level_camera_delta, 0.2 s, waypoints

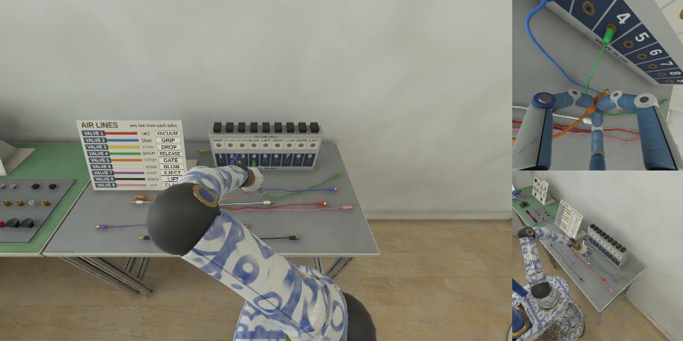R 4 659 535, 23 80 56, 97 -22 -9, 9, tips 0 -15 132, 8 4 129, -12 6 133. Base. Head 0 48. Camera 1595, 0 74 67, 100 0 0

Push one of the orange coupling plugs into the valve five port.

R517499502509476495491t500509494i498498500m512490488 B500500500 E500500
